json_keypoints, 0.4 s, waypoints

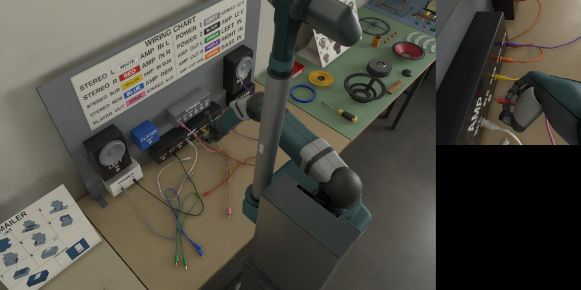R 138 680 42, -48 61 -63, 76 -6 -65, 1, tips 17 34 107, 20 54 109, 6 45 62. Base. Camera -557 -165 1326, 44 46 -77, 72 -69 0
{"arm": {"points": [196.2, 606.3, 117.3, 130.0, 680.2, 49.0, 146.1, 679.0, 35.3], "thumb": [17.2, 33.8, 107.0], "index": [20.0, 54.5, 109.0], "middle": [6.3, 45.3, 62.2]}, "base": [0.0, 0.0, 0.000]}

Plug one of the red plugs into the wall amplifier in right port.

{"arm": {"points": [194.6, 616.2, 116.9, 128.8, 690.4, 48.5, 144.0, 689.3, 35.6], "thumb": [19.2, 42.8, 101.9], "index": [21.0, 44.4, 102.9], "middle": [6.3, 45.4, 62.2]}, "base": [0.1, 0.0, 0.000]}
